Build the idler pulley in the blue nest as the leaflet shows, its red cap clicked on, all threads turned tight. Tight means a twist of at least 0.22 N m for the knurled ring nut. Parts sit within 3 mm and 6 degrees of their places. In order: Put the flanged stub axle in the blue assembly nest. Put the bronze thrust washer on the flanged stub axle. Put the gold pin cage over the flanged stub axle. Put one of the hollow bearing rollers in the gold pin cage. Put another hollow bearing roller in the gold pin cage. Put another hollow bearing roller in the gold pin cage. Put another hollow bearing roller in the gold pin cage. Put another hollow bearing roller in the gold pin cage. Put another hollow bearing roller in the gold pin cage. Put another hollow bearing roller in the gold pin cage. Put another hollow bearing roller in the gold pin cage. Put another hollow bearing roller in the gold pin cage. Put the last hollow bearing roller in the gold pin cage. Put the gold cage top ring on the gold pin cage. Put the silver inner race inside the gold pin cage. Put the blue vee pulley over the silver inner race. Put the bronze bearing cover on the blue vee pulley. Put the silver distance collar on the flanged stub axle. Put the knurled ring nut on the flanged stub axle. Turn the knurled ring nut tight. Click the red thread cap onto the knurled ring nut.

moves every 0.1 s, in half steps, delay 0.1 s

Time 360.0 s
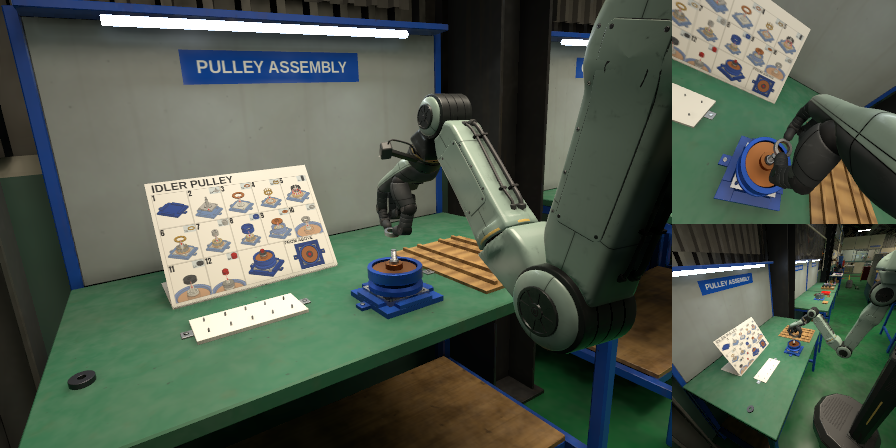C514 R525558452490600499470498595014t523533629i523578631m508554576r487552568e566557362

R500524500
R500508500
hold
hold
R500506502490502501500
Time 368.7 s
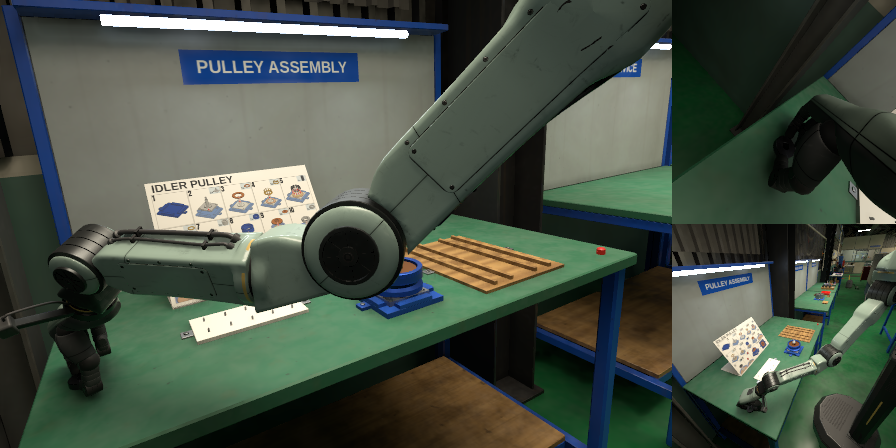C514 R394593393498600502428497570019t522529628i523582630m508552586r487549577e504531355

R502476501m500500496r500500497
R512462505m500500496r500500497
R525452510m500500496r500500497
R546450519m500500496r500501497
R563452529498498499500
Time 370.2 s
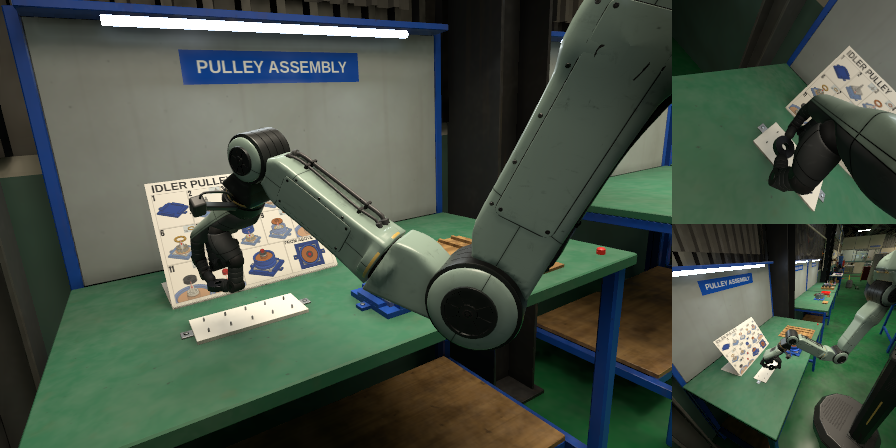C514 R448565417497600502427497568019t522530629i523581630m508554576r487552567e537551360

R598480545
R598482545
R600482545500498498500
R600484545
R598486545
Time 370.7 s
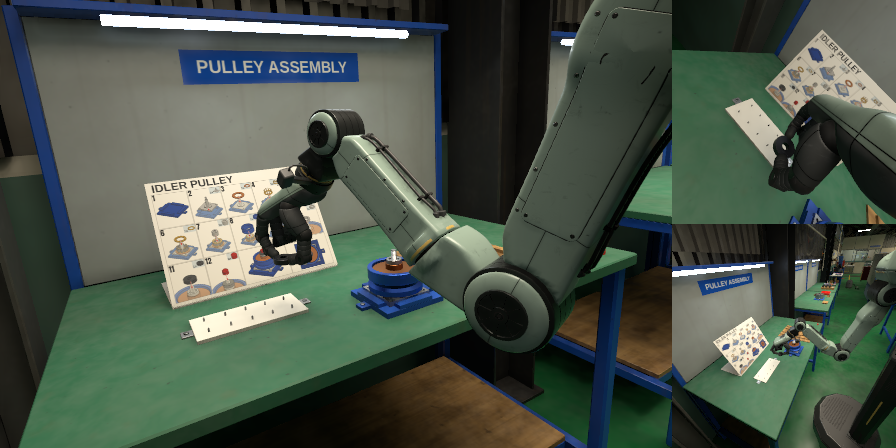C514 R475560429497600501426497567019t522530629i523581630m508554576r487552567e550554362

R600488545
R600490545
R600492545502498500500
R600496545
R600502545500500498500
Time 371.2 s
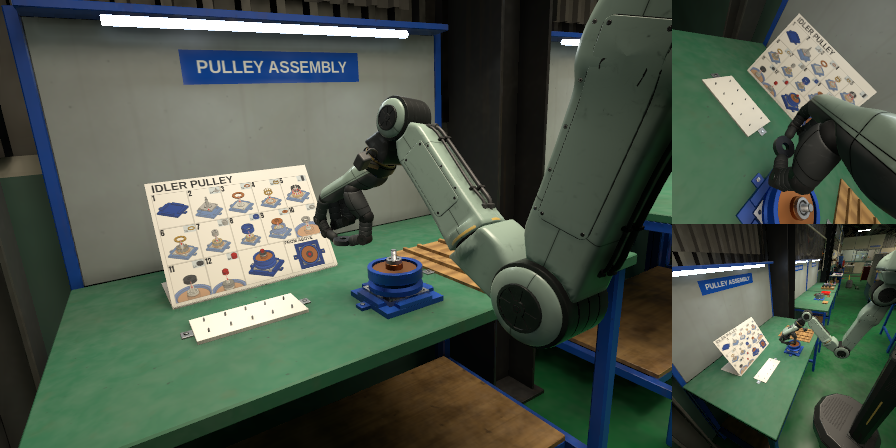C514 R503557442497600502425496566019t522530629i523581630m508554576r487552567e559555365

R593510542
R586518538
R563528527
R533534514
R512526505
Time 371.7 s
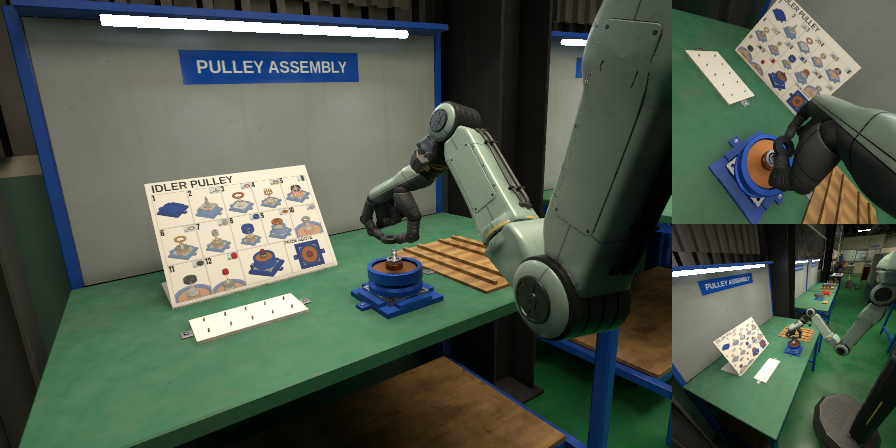C514 R524562452497600501425497566019t522530629i523581630m508554576r487552567e567555367

hold
hold
hold
hold
R500510500498500499500
R502518500495500497500
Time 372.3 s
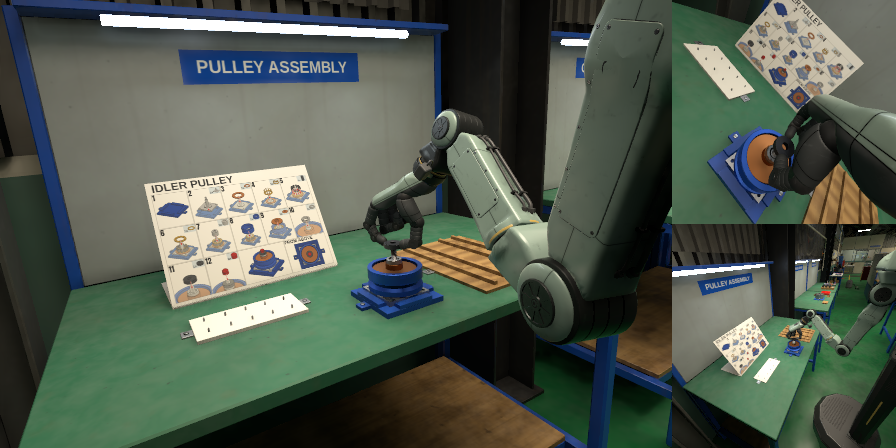C514 R525564453498600502425497566019t522530629i523581630m508554576r487552567e567556366

R502520500
R500518500
R500512498
hold
hold
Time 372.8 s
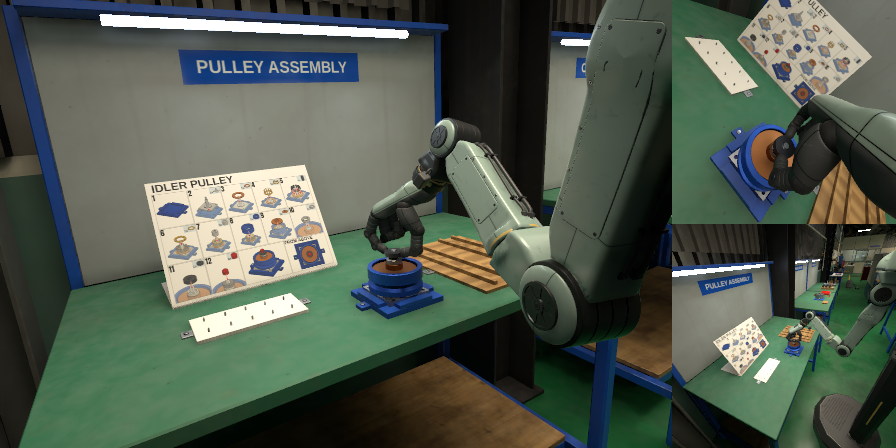C514 R525569452499600500425499566019t522530629i523581630m508554576r487552567e568556365

R500502500500516500500
R500500500500532500500
R500500500500538500500
R500500500500538500500
R500500500500538500500
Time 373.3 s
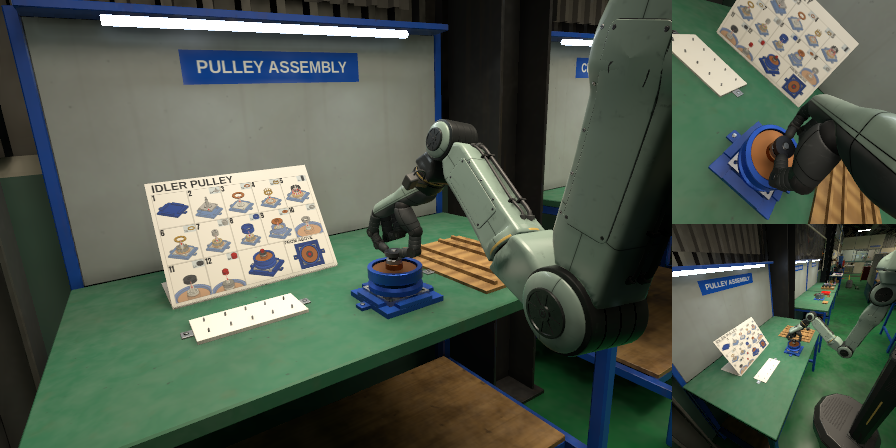C514 R525569452499600500439500580019t522530629i523581630m508554576r487552567e567557361

R500500500500538500500
R500498500500538500500
R500498500500534500500
R500498500500520500500
hold
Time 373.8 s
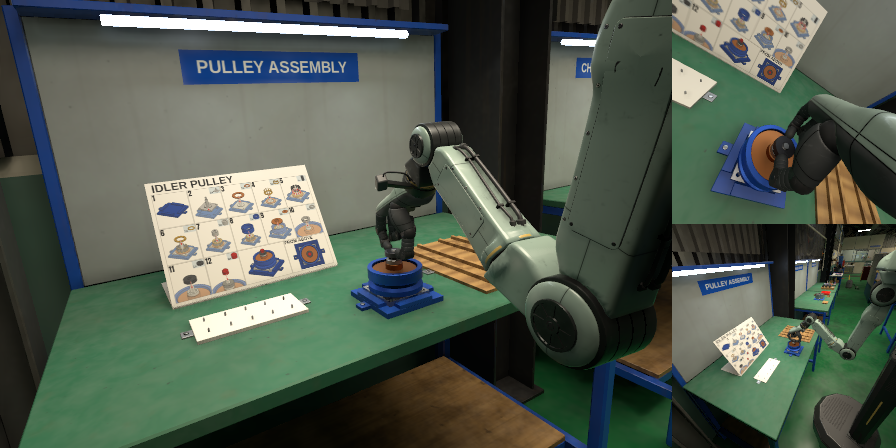C514 R526569452498600500471500596019t522530629i523581630m508554576r487552567e566558357

hold
R500500500t500505499i501494499
Rt501502502i500497504
Rt502493513i497513517m500499504r500499502
Rt496475520i496533519m500500507r500498506
Rt496463515i498540510m500500507r500497509
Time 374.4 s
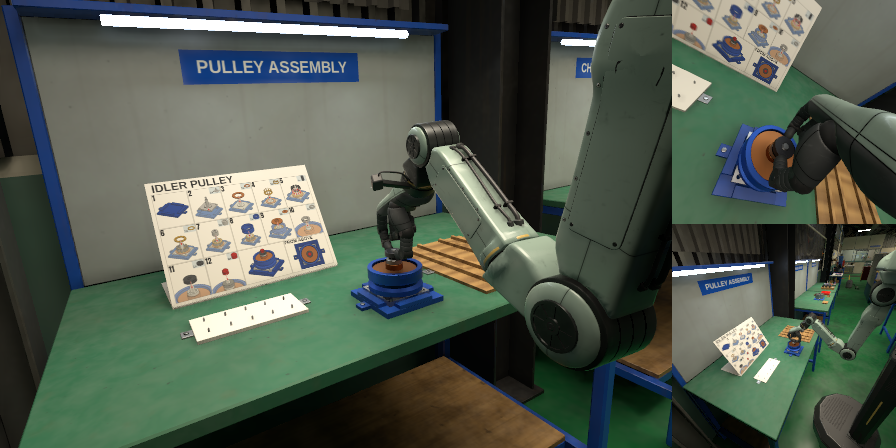C514 R526568452498600500473499596022t523528634i522584638m508553577r487552567e566558357

Rt500469505m500500507r500500508
Rt501483499m500500506r500499507
Ri500503499m500499505
Rt498496499
Rt499498499i500501500
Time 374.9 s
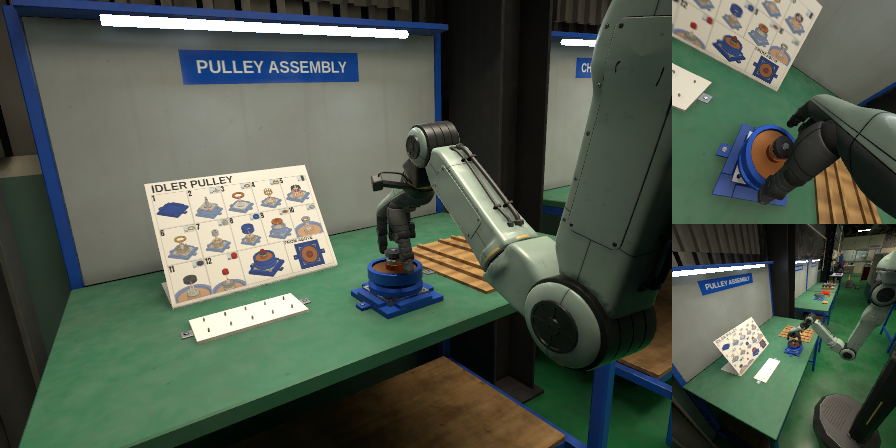C514 R526568452498600500473500596081t521489648i520624648m508553588r487549579e566558357

hold
hold
R500494500502486500500t500506501i500492502
R500488500502472500500t500510502i500489502
R500486500500466500500t500512501i500490501
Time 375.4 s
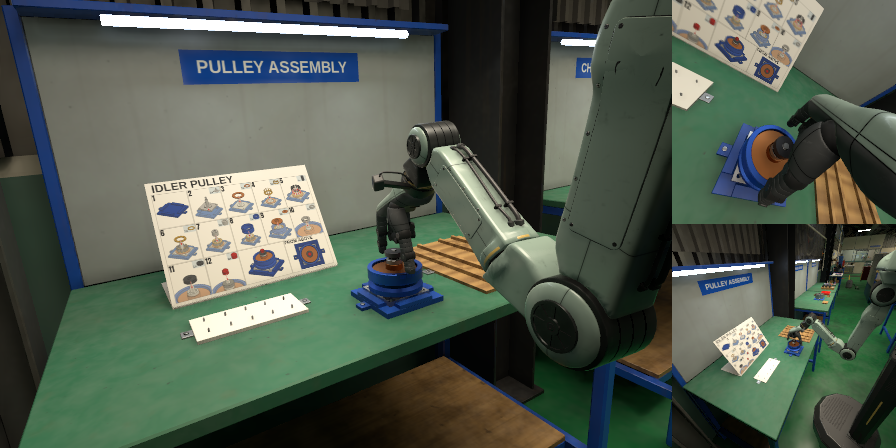C514 R526568452499600500469499595080t520489648i520623649m508552589r487549580e566558357

R500486498500466500500t500512500i500492500
R500490498500468500500t500511500i500492500
R500494500500468502500t500510500i500490500
R500498500500466502500t500510500i500489500
R500498498502466500500t500511500i500490500
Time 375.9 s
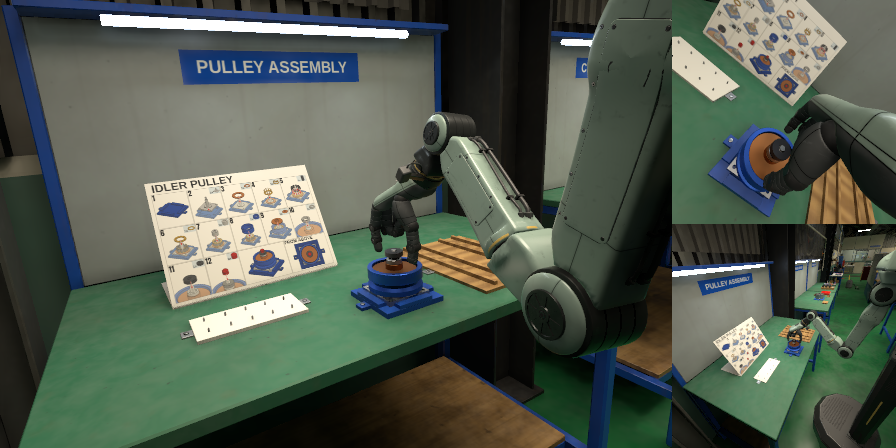C514 R525565452498600501441498581053t520507649i520606650m508552589r487549580e567557362

R500500500502468500500t500510500i500490500
R500500500500468500500t500499500i500499500
R500500500500466500500t500503500i500495500m500500499r500500499
R501500498500468500500t499500500i500497500m500500501r499500500
R505500497500482500500t500504500i500495500r499500500
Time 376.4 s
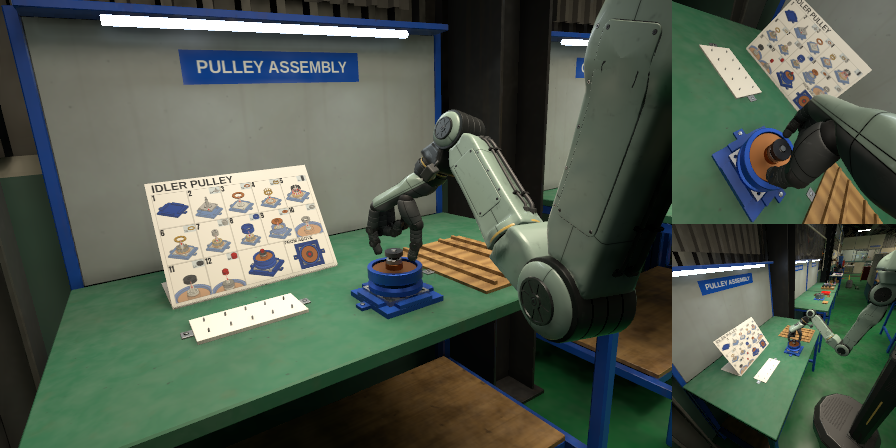C514 R525565452498600502418498557039t520516649i520595650m508552589r487549580e568556367

R511500493t500500499i500499500m500500501r500500501
R513500493t500505499i500495499m500500499r501500499
R511500493t500501500i500499500m500501500r501500500
R507500496
R505500497498500500500t501503500i501492499m500500499r500500499
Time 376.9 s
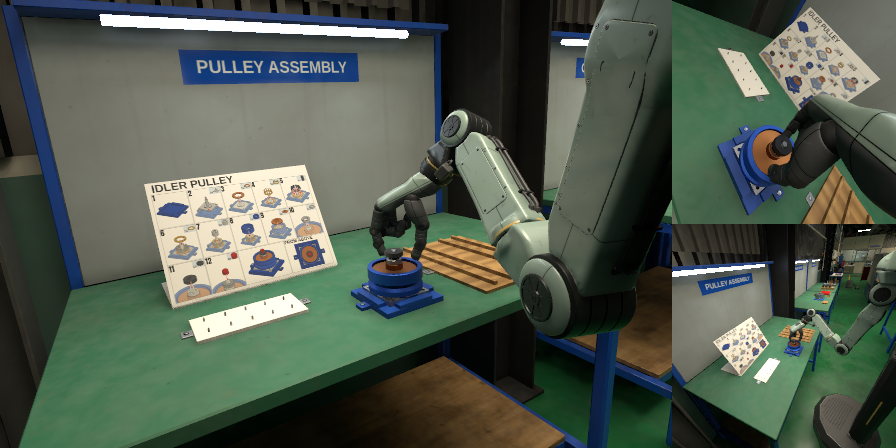C514 R527565450498600502413497550033t519521648i519594650m508552589r487549579e569556368

Rt500507499i501487498m500499496r500500496
Rt500509499i501485498
R504500499m500500496r500500496
R514500505m500500496r500500497
R524500513t500493501i501497500m500500504r500500505
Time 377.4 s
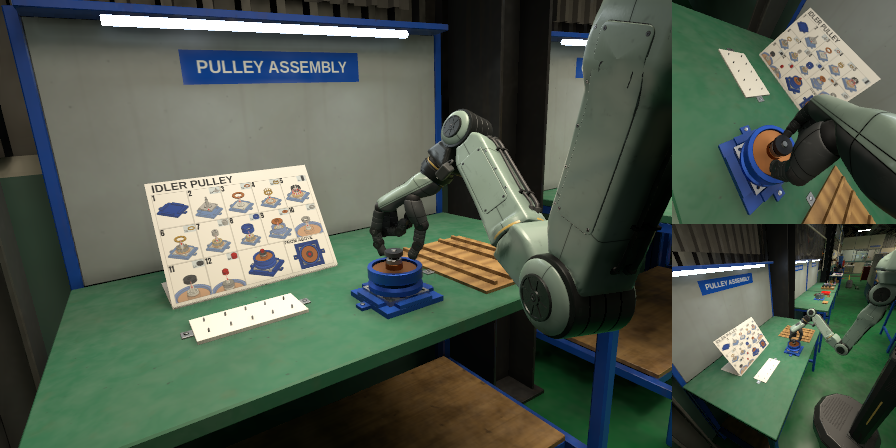C514 R527565450498600501413497550025t520528648i519593650m508552585r487549575e569555368

R531500509
R533500500i501495500
R530500488
R524502480i502490499
R515502469i502487499
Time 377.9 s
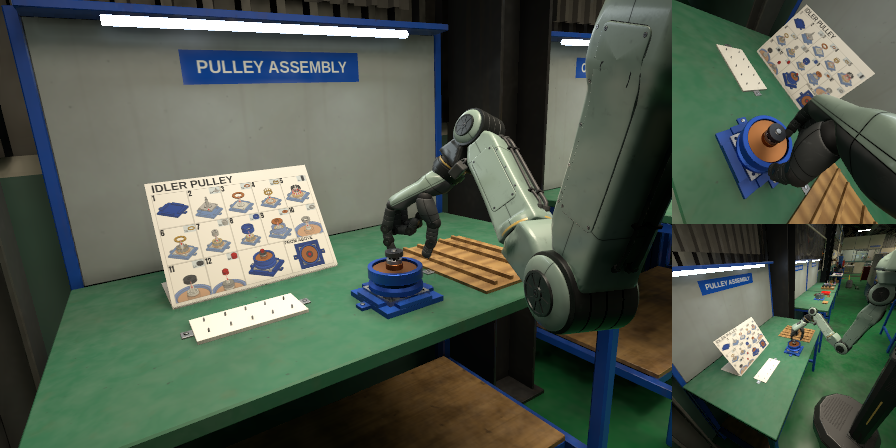C514 R534565452497600501414497550034t520522649i518598650m508552589r487549580e571555369

R505502464i503486499
R492500459i503487499
R477502460
R469502477i501503501
R471504491i500507501
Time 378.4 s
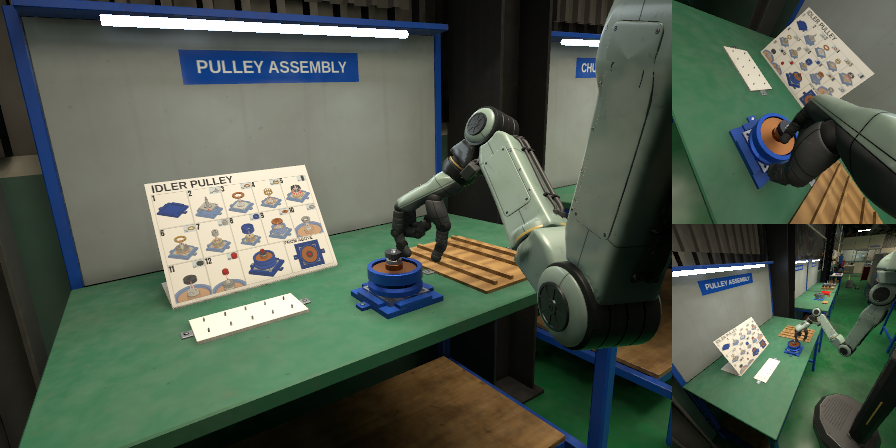C514 R536565444497600502414497551025t520521649i521579648m508552589r487549580e571557362

R472504503i499511502
R472504511i498515502
R474504521i497518503
R481504530i496521503
R493504539i496524502
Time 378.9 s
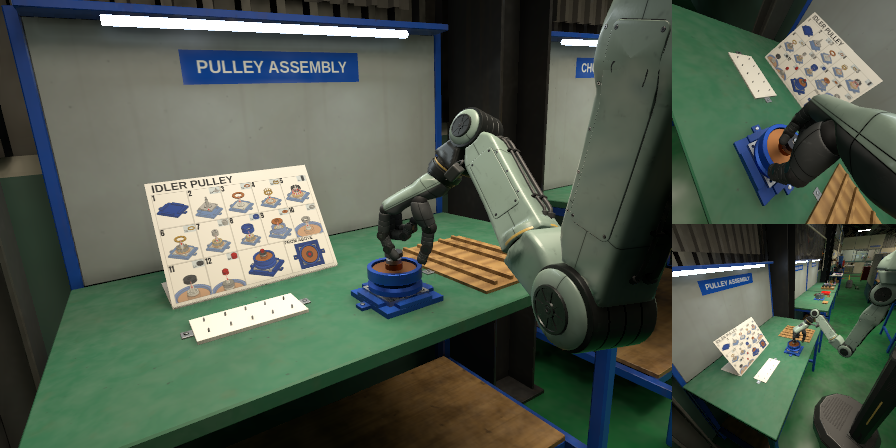C514 R529565443498600501413498549024t520521649i523577648m508552589r487549580e569557363

R509504543i496517500
R519502532i497505499
R519498518i499495500
R522498505i501490500
R525500500i502491500
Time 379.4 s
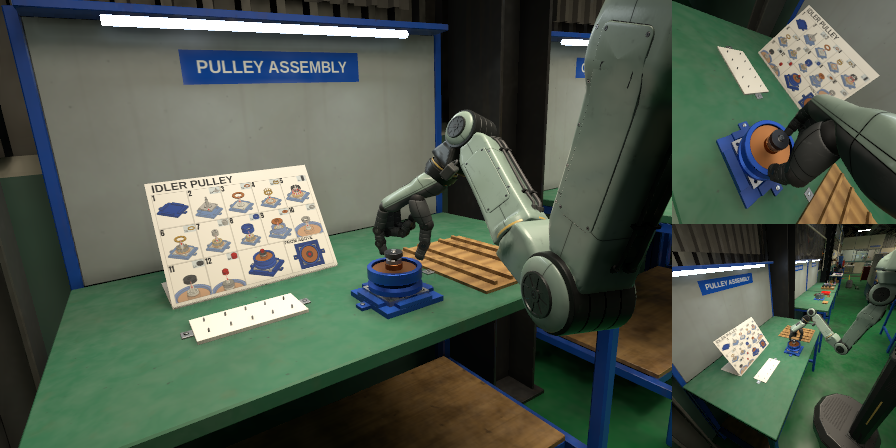C514 R530565452498600501413498550036t520521649i518600650m508552589r487549580e569555369

R525502492i502491500
R524502481i502489500
R517502471i503487499
R507502463i503485499
R492502459i503485499
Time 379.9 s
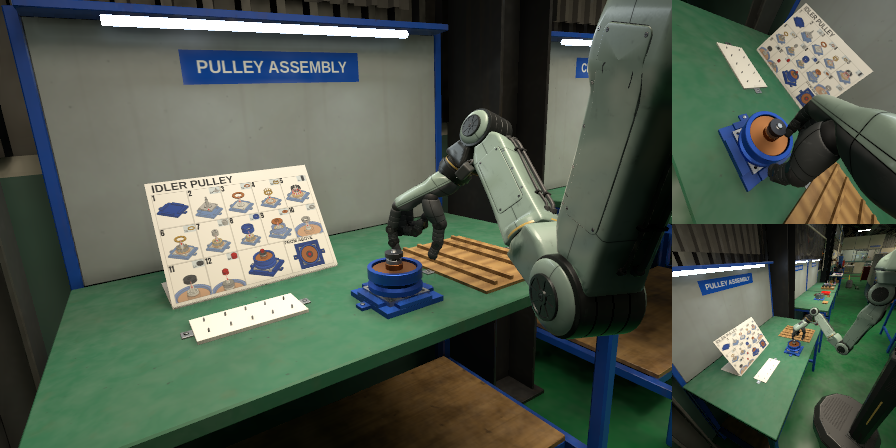C514 R537565451497600502414497552035t520521649i518598650m508552589r487549580e571556366

R477502460
R469502475i501502501
R468506488i500506501
R471506501i499510502
R472504511i498514502
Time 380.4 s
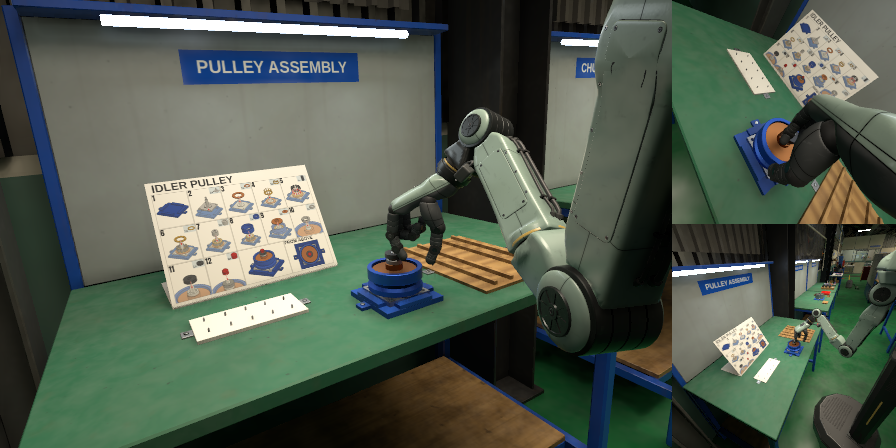C514 R533565443498600501414497550024t520521649i522577648m508552589r487549580e571557361

R474504521i498518503
R479504530i497521503
R491504539i496524503
R506504542i496519501
R510502524i497507499
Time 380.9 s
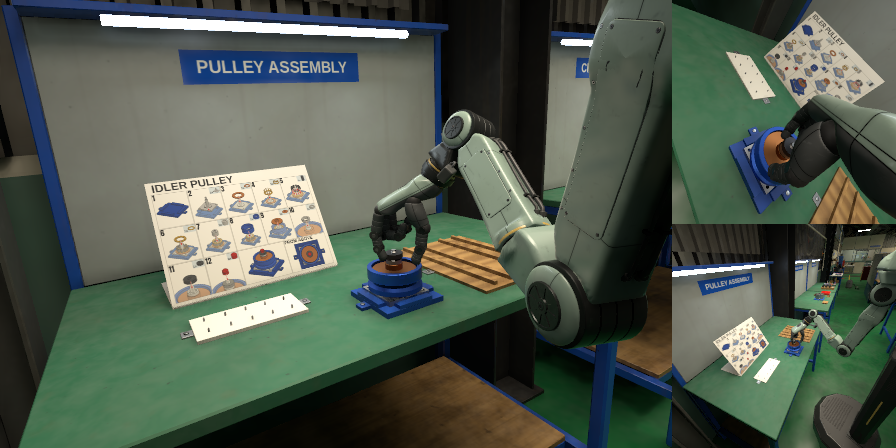C514 R527566447498600501413498549033t520521649i521596651m508552589r487549580e569556365

Ri499496499
R497496495502500500500i501490499
Ri501490500
R498502500i501492500
Ri501492500
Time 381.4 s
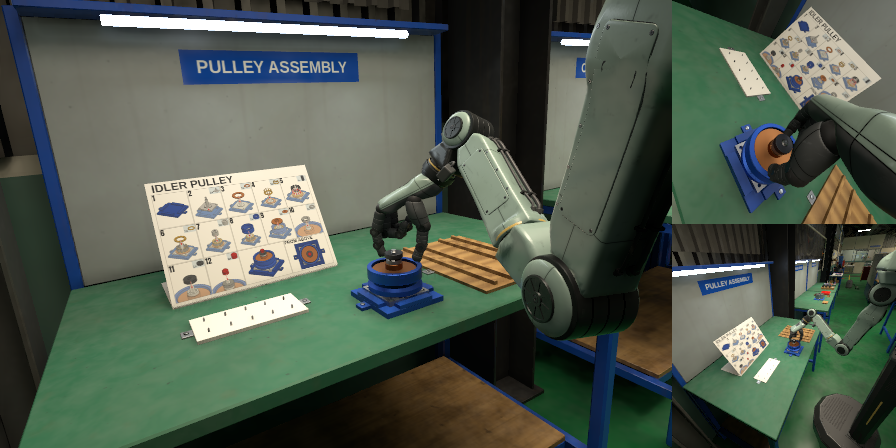C514 R528566450498600501413497550034t520521649i519597650m508552589r487549580e569556367

Ri501492500
Ri501491499
R507500502i501490499
R517500510
R525500510i502489499
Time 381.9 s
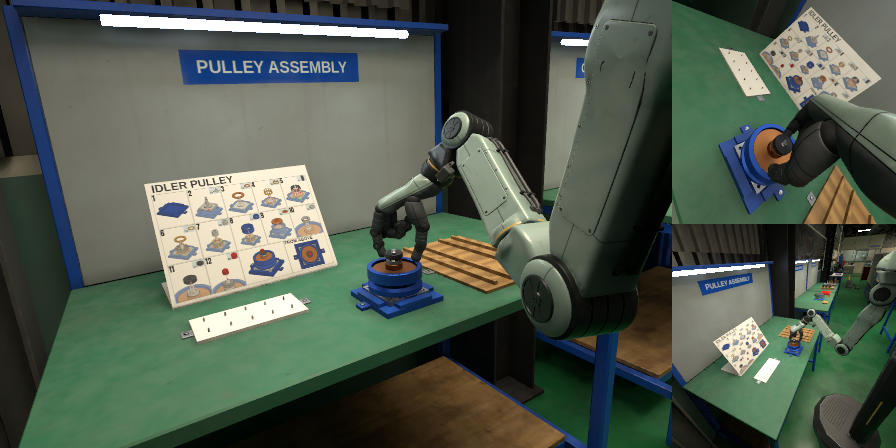C514 R528566450498600501413497550033t520521649i519595650m508552589r487549580e569556367

R532500504
R532502494i502487499
R528502481i502486499
R522500472i503486499
R510502466
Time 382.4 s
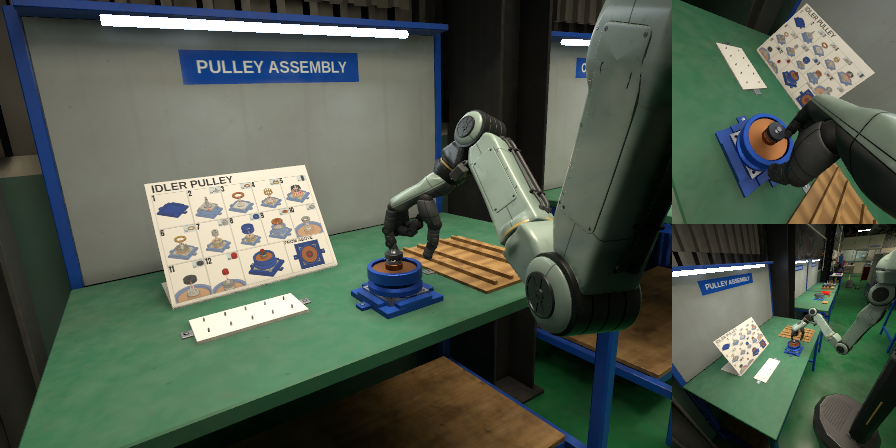C514 R535566452498600502414497551032t520521649i519592650m508552589r487549580e571556368

R497502464i502492499
R484502463i501499500
R477502473i500505501
R473504484i500509501
R472504495i499512502
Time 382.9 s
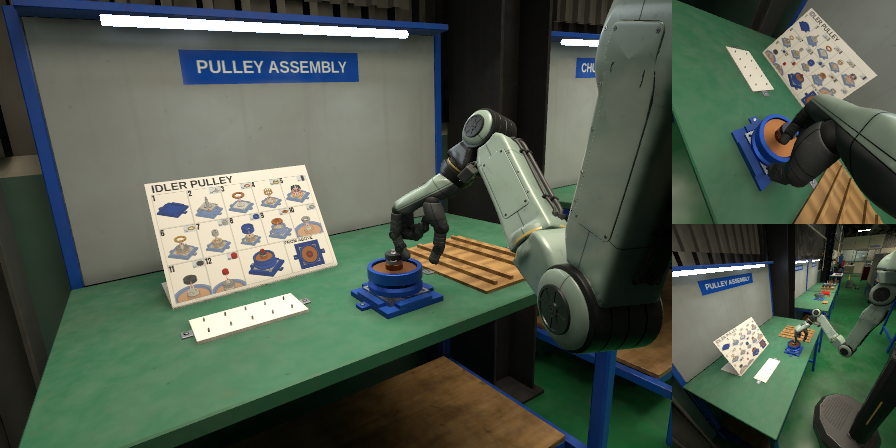C514 R535565444498600502414497550024t520521649i521578648m508552589r487549580e571557361

R470504505i498515502
R471504516i497518502
R478504528i497520502
R488504536i496519501
R503502536i496511500
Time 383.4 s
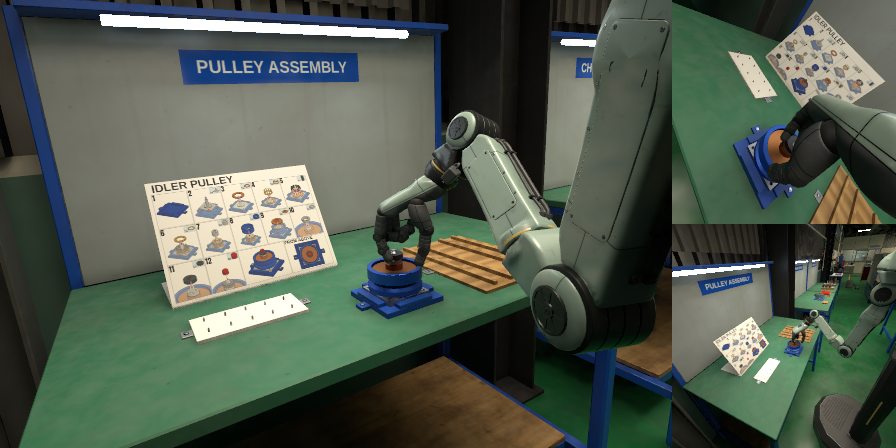C514 R527566444498600501413497549030t520521649i521590650m508552589r487549580e569557363

R514500530
R518498520i501494500
R519498512i502491500
R524500504i502491500
R528502497i501490500
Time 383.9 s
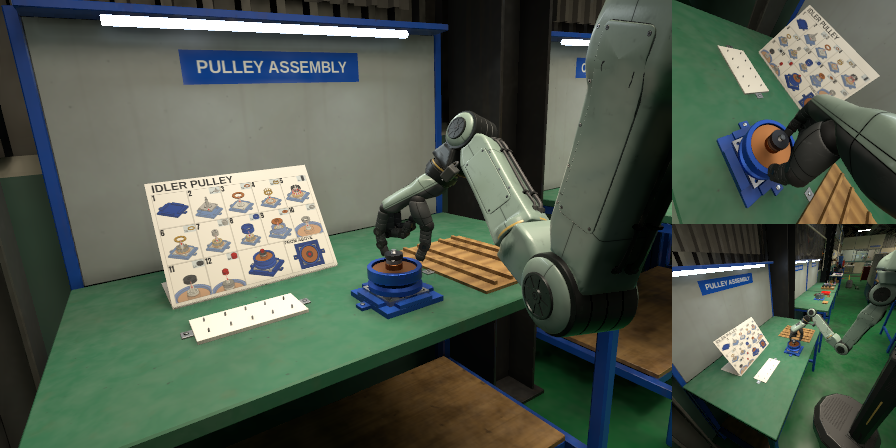C514 R531566452498600501413497550035t520521649i518599650m508552589r487549580e570555368

R527502485i502489500
R522502474i502487499
R512502466i503485499
R498502461i503484499
R483502457i502490499
